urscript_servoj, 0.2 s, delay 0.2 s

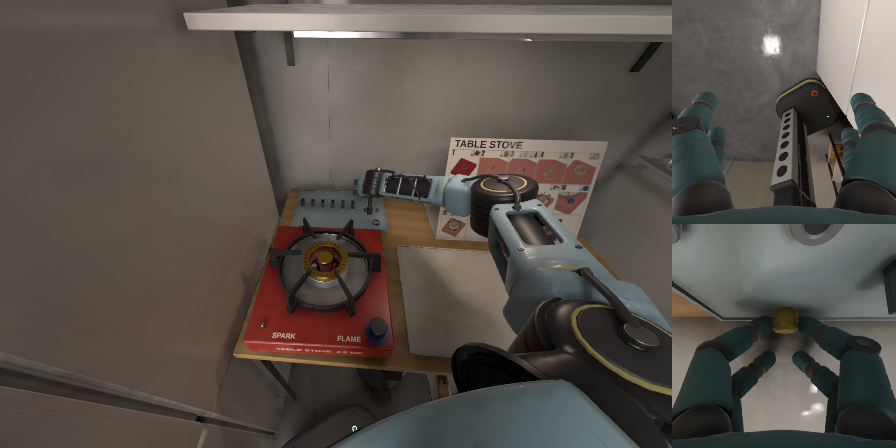R joints 78 49 -101 67 36 -43 -10, 693 -446 886, 68 -37 -64, 48 88 0, 19, tips 19 -16 132, 19 19 131, -19 16 131, -19 -16 131. L joints 77 142 -47 133 -62 109 -34, 156 459 1133, -5 7 -100, 83 -55 -8, 112, tips 19 66 131, 19 -66 131, -19 -66 131, -19 66 131. Torso joints 697. Base. Head -26 45. Camera 125 -36 1399, 63 -31 -71, -44 -90 0
servoj([1.3660, 0.8596, -1.7714, 1.1649, 0.6260, -0.7548, -0.1716]) # right
rq_move(211) # right
set_thumb([0.019, -0.016, 0.132]) # right
set_index([0.019, 0.019, 0.131]) # right
set_middle([-0.019, 0.016, 0.131]) # right
set_ring([-0.019, -0.016, 0.131]) # right
servoj([1.3425, 2.4722, -0.8174, 2.3242, -1.0742, 1.9089, -0.5999]) # left
rq_move(0) # left
set_thumb([0.019, 0.066, 0.131]) # left
set_index([0.019, -0.066, 0.131]) # left
set_middle([-0.019, -0.066, 0.131]) # left
set_ring([-0.019, 0.066, 0.131]) # left
set_torso([0.697])
set_base([0.000, 0.000, 0.0000])
set_head([-0.4581, 0.7935])

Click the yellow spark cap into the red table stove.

rq_move(208) # right
set_thumb([0.019, -0.017, 0.131]) # right
set_index([0.019, 0.020, 0.131]) # right
set_middle([-0.019, 0.009, 0.131]) # right
set_ring([-0.019, -0.009, 0.131]) # right
set_base([0.000, 0.000, -0.0001])
